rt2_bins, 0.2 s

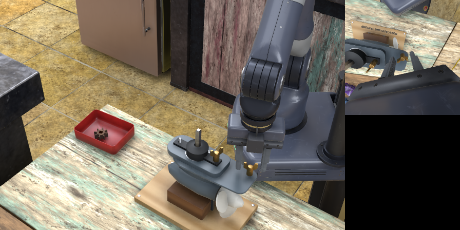R 175 286 997, -1 -1 -100, -99 15 0, 41. Camera 351 1047 1790, -1 -76 -65, -100 1 0

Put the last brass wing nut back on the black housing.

0 128 130 128 128 128 128 159
